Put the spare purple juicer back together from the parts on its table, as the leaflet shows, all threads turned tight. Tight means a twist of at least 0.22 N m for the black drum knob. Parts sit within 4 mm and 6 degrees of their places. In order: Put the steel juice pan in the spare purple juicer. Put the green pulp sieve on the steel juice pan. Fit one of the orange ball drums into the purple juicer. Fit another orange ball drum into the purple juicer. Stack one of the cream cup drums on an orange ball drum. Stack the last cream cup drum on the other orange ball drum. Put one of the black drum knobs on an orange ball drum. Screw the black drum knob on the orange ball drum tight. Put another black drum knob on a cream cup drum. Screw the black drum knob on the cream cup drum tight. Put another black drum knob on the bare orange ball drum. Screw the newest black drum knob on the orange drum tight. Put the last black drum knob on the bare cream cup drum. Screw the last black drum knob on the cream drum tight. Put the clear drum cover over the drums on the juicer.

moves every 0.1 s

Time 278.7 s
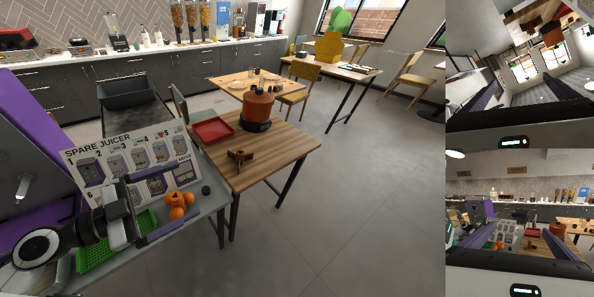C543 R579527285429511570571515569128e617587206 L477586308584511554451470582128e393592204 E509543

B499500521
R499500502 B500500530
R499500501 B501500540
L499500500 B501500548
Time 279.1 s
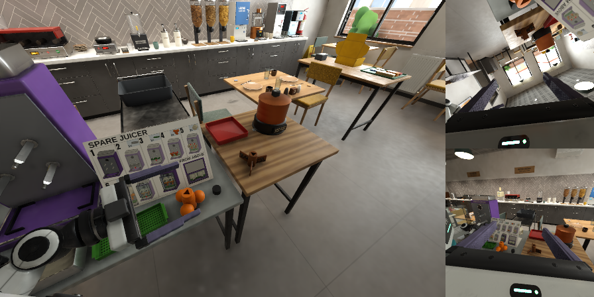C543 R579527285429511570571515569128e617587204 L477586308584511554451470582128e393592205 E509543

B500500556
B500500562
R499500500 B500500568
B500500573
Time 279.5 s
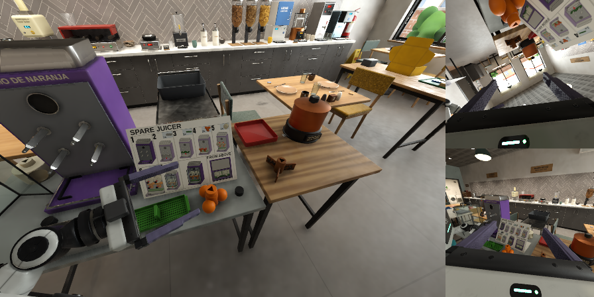C543 R579527285429511570571515569128e617587207 L477586308584511554451470582128e393591203 E509543

R500500501 B500500576
B500500578
L500500500 B500500579
B500500579
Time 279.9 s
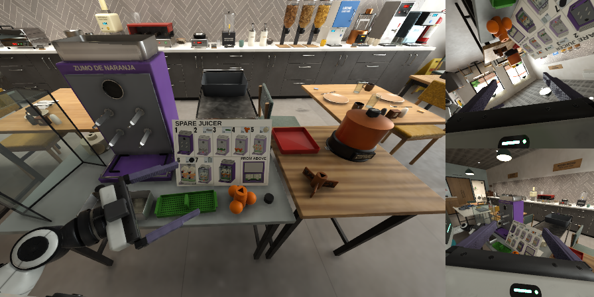C543 R579527286429511570570515569128e617587207 L477586308584511554451470582128e393591203 E509543

B500500578
B500500575
B500500570
B500500565
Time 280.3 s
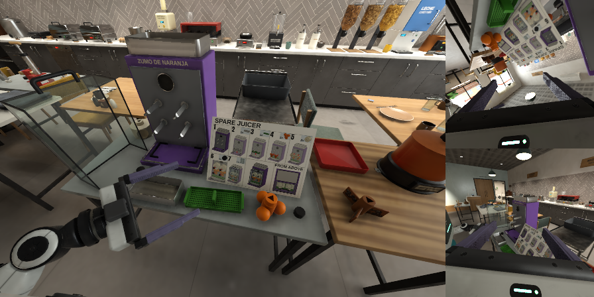C543 R579527286429511570570515569128e617587207 L476586308584511554451470582128e393591203 E509543

B500500559
B500500551
R500500499 B500500543
R501500499 B500500535
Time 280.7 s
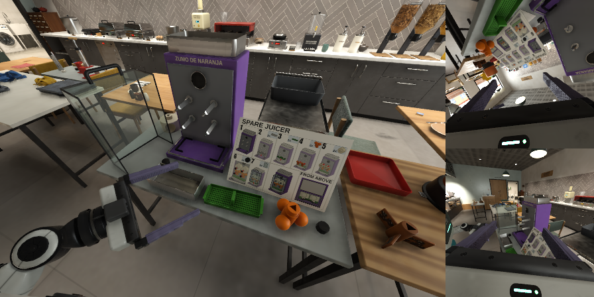C543 R579527285429511570571515569128e617587207 L477586308584511554451470582128e393591203 E509543

B500500526
L501500500 B500500516
R501500499
hold
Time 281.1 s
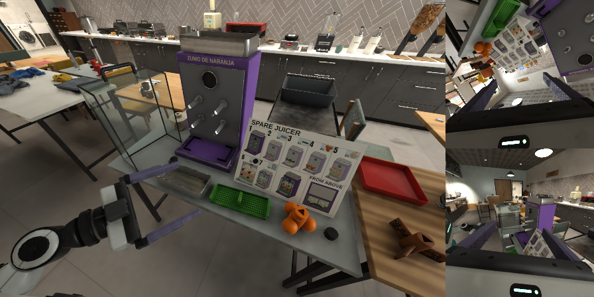C543 R579527285429511570571515569128e617587207 L477586308584511554451470582128e393592203 E509543

hold
hold
hold
B504500500
B516500500
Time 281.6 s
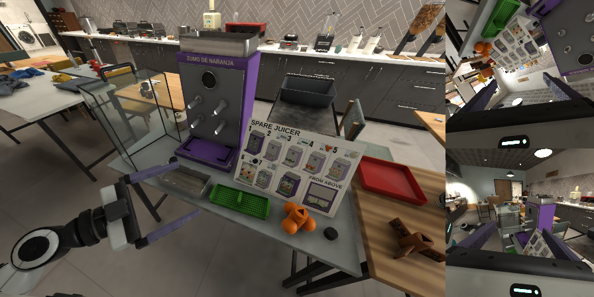C543 R579527285429511570571515569128e617587207 L477586308584511554451470582128e393592203 E509543

B528500500
B530500500
B520500500
hold
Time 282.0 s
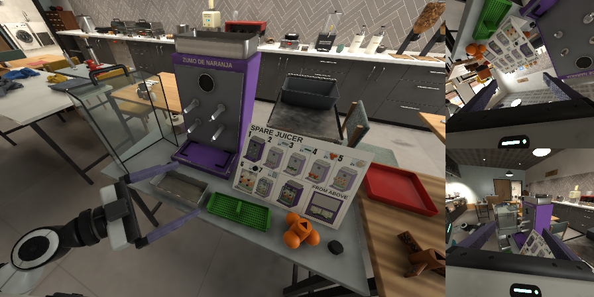C543 R579527285429511570571515569128e617587206 L477586308584511554451470582128e393591202 E509543

hold
hold
hold
hold
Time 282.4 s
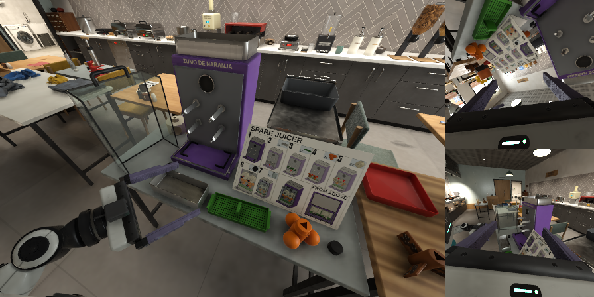C543 R579527285429511570571515569128e617587207 L477586308584511554451470582128e393591203 E509543

hold
hold
L500501500501500501500
L501504501503501504500
L503508502506502508500
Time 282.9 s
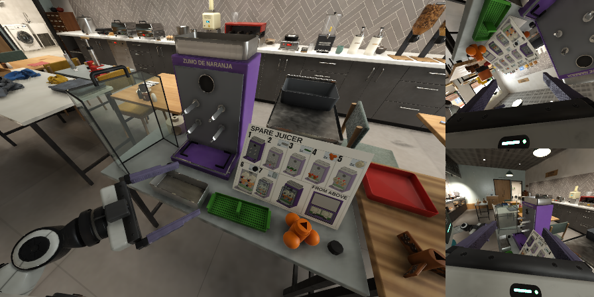C543 R579527285429511570571515569128e617587207 L477587308584512553453467582128e393592203 E509543

L504511503510503512500
L504515503514504516500e489496513
L503519504518506520500e485494516
L502522505521507524500e484493519
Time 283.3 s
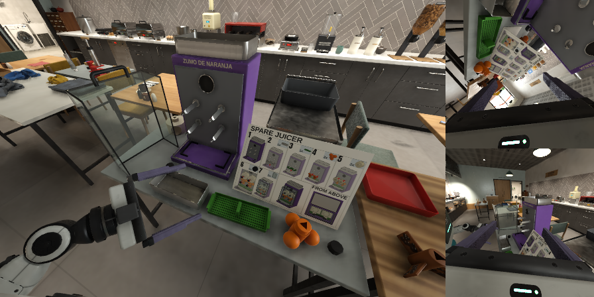C543 R579527285429511570571515569128e617587207 L479592309583520552465446576128e389590209 E509543

L501524507524509528500e483493522
L499526508528511531500e483491524
L496526510531513534500e482488526
L493526512534515537500e481485528
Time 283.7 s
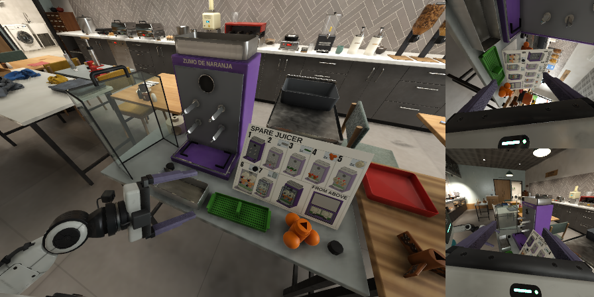C543 R579527285429511570571515569128e617587207 L478604313577537551515411543128e381586219 E509543

L489526514536518539500e481482529
L484524516538521541500e481479529
L480521518540523543500e482476529
L478517520541525545500e483473528
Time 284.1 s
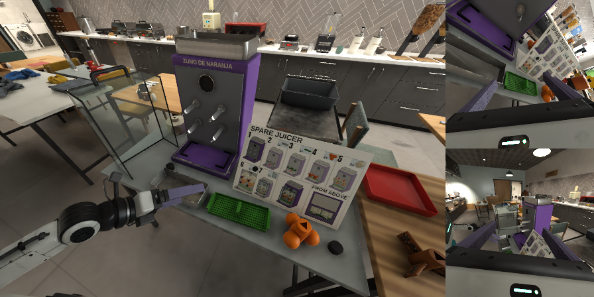C543 R579527285429511570571515569128e617587207 L472615320566552555571433479128e373577232 E509543

L475513521542527547500e485470527
L472509522542529548500e486467525
L471505521540530549500e488465523
L470501521539531550500e489463520
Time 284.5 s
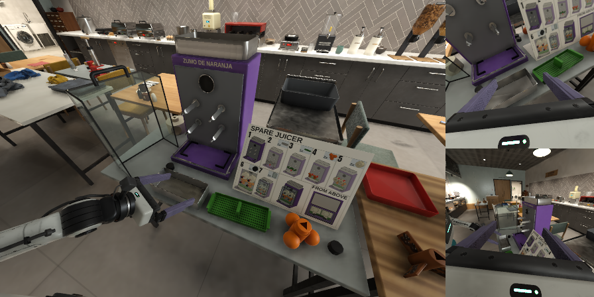C543 R579527285429511570571515569128e617587207 L460619329551557565567521429128e367563243 E509543

L469497519537532550500e492462517
L468495517535532549500e493460513
L468493514533532548500e496460510
L469492512530530548500
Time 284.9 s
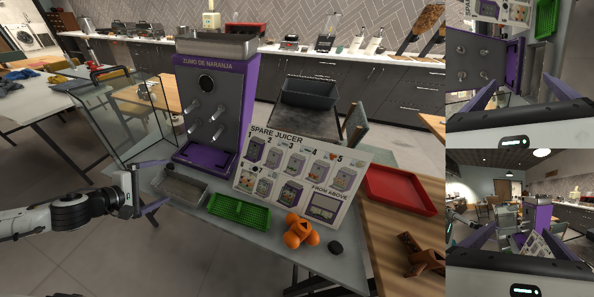C543 R579527285429511570571515569128e617587207 L446617337543554572489582444128e364545249 E509543

L469492509527529546500
L470491507524528543500e501465502
L471492504521526541500
L471492503519523537500
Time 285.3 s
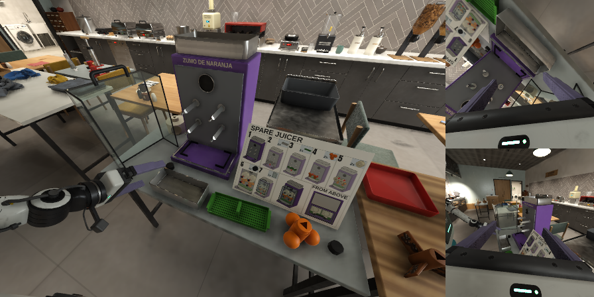C543 R579527285429511570571515569128e617587207 L434613340539554575428568488128e364529250 E509543

L474494500516521534500e503474498
L477493500513518530500e503479496
L479494500510515525500e503482496
L482496500508512520500e502484496
